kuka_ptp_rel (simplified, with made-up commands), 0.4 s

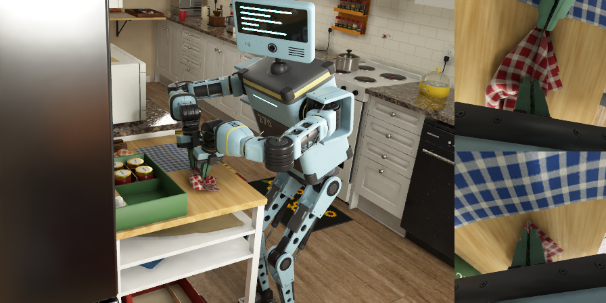R joints 99 36 -82 115 -99 79 -12, 431 -75 35, 0 26 -96, -100 1 0, 2. L joints 106 28 -90 109 83 -74 -10, 436 26 36, 0 -26 -97, -100 2 0, 3. Torso joints 424. Base. Camera 1272 1506 848, -49 -78 -39, -86 51 6

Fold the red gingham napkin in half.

R: GRIP(34.4)
L: PTP_REL {A1 -0.19, A2 0.15, A3 0.17, A4 -0.16, A5 0.37, A6 0.22, A7 -0.38}
L: GRIP(34.2)
